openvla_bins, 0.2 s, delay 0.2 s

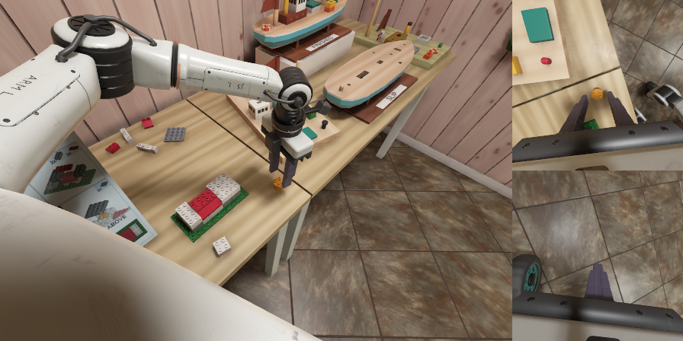R 385 797 610, 32 53 78, 85 20 -49, 0. L 64 12 639, -1 62 79, 53 67 -52, 48. Base. Head 25 52. Camera 1305, 0 -62 -79

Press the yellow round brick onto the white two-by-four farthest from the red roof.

128 128 128 128 128 128 0 128 130 130 128 129 128 95 128 128 128 128 128
